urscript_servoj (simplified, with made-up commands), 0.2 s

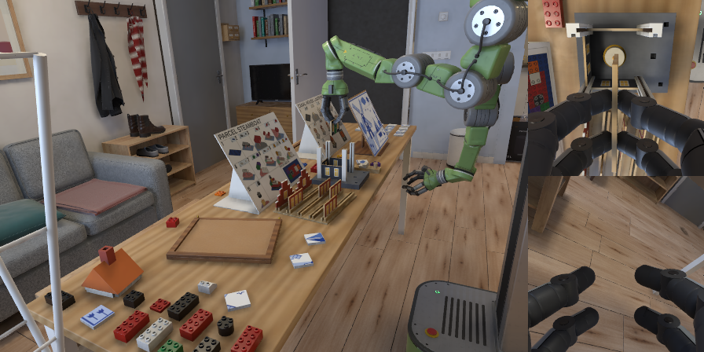R joints 80 -37 49 22 113 -66 -71, 322 -364 635, 88 -22 -42, 5 -84 54, 29, tips 18 -23 147, 18 22 147, -18 22 147, -18 -22 147. L joints -21 14 80 17 56 -143 76, 551 14 1008, -1 1 -100, -100 3 1, 0, tips 19 6 147, 18 -8 147, -18 -8 146, -18 6 146. Torso joints 719. Base. Camera 130 1302 1278, 47 -81 -34, -87 -48 -7
right: servoj([1.3956, -0.6459, 0.8616, 0.3818, 1.9695, -1.1532, -1.2352])
right: rq_move(196)
right: set_thumb([0.018, -0.023, 0.147])
right: set_index([0.018, 0.022, 0.147])
right: set_middle([-0.018, 0.022, 0.147])
right: set_ring([-0.018, -0.022, 0.147])
left: servoj([-0.3732, 0.2465, 1.3894, 0.2898, 0.9841, -2.5043, 1.3309])
left: rq_move(255)
left: set_thumb([0.019, 0.006, 0.147])
left: set_index([0.018, -0.008, 0.147])
left: set_middle([-0.018, -0.008, 0.146])
left: set_ring([-0.018, 0.006, 0.146])
set_torso([0.719])
set_base([0.000, 0.000, 0.0000])

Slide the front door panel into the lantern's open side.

right: servoj([1.3978, -0.6477, 0.8639, 0.3829, 1.9686, -1.1552, -1.2343])
right: rq_move(195)
right: set_index([0.018, 0.023, 0.147])
right: set_middle([-0.018, 0.023, 0.147])
right: set_ring([-0.018, -0.023, 0.147])
left: servoj([-0.4332, 0.1746, 1.4318, 0.3110, 0.9594, -2.4675, 1.3729])
left: set_thumb([0.019, -0.011, 0.137])
left: set_index([0.018, 0.016, 0.133])
left: set_middle([-0.018, 0.016, 0.133])
left: set_ring([-0.018, -0.017, 0.133])
set_base([0.000, 0.000, -0.0001])
